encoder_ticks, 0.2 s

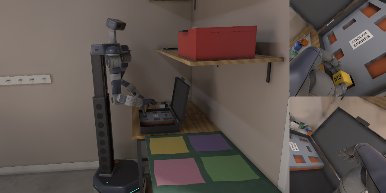R joints 57 9 1 88 70 -115 -92, 354 -302 203, 29 44 -85, 47 70 53, 96, tips 15 -12 123, 21 106 124, 4 106 125, -13 107 122, -28 104 102. L joints -40 -27 -14 110 -42 -69 73, 267 78 86, 2 -2 -100, -98 -20 -1, 21, tips 15 -29 124, 24 -64 126, 7 -65 125, -10 -43 56, -22 -42 51. Torso joints 740. Base. Camera 544 -1938 721, -13 96 -25, 99 12 -4
2696,2147,2057,3055,2845,740,1003,96,15,-12,123,21,106,124,4,106,125,-13,107,122,-28,104,102,1595,1741,1890,3304,1570,1263,2884,21,15,-29,124,24,-64,126,7,-65,125,-10,-43,56,-22,-42,51,740,0,0,2048

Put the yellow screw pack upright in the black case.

2696,2147,2057,3054,2845,740,1003,96,15,-12,123,21,106,124,4,106,125,-13,107,122,-28,104,102,1597,1740,1892,3292,1567,1274,2892,6,17,-43,121,23,-57,123,6,-59,123,-10,-43,56,-21,-41,52,740,0,0,2048
